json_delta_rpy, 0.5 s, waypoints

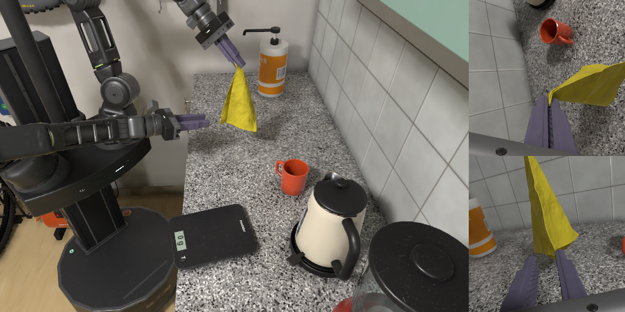R 379 289 1070, 37 91 -20, 93 -38 -1, 24. L 420 417 1231, 64 22 -74, -73 -15 -67, 2. Camera 1004 -268 1650, -50 56 -66, 75 66 0

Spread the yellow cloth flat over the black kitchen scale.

{"right": {"position": {"x": 0.1, "y": -0.1, "z": 0.1}}, "left": {"position": {"x": -0.1, "y": 0.1, "z": 0.1}, "grip": 0.03}}
